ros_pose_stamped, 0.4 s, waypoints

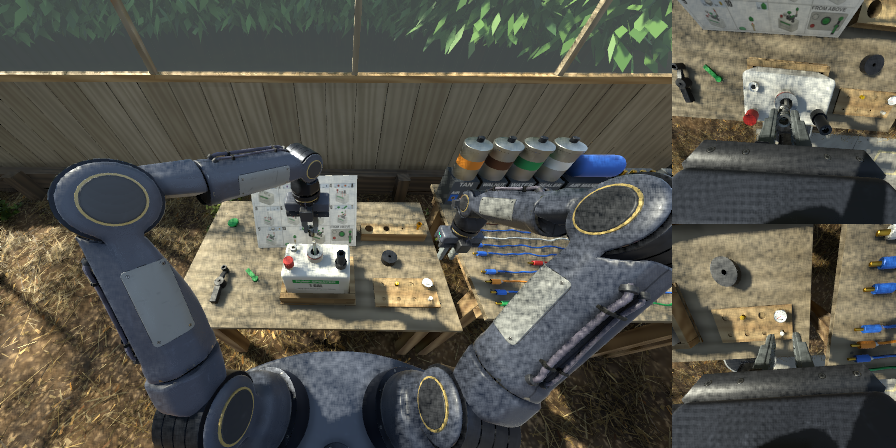R 444 -350 196, 0 0 -100, 1 -100 0, 24. L 475 73 294, 0 0 -100, -1 -100 0, 18. Base. Head 0 49. Camera 51 -1 798, 66 0 -75, 0 -100 0
right_pose: {position: {x: 0.4443, y: -0.3503, z: 0.1957}, orientation: {x: -1.000, y: -0.003, z: 0.002, w: 0.001}}
right_gripper: {position: 0.0243}
left_pose: {position: {x: 0.4748, y: 0.0729, z: 0.2935}, orientation: {x: -1.000, y: 0.007, z: -0.002, w: 0.002}}
left_gripper: {position: 0.0177}
base: {forward: 0.0000, left: 0.0000, turn_left: 0.000}
head: {pan: 0.000, tilt: 0.851}

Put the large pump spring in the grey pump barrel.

right_pose: {position: {x: 0.4442, y: -0.3502, z: 0.1958}, orientation: {x: -1.000, y: -0.003, z: 0.002, w: 0.001}}
left_pose: {position: {x: 0.4758, y: 0.0666, z: 0.2901}, orientation: {x: -1.000, y: 0.007, z: -0.003, w: 0.000}}
left_gripper: {position: 0.0129}
base: {forward: 0.0000, left: -0.0001, turn_left: 0.000}
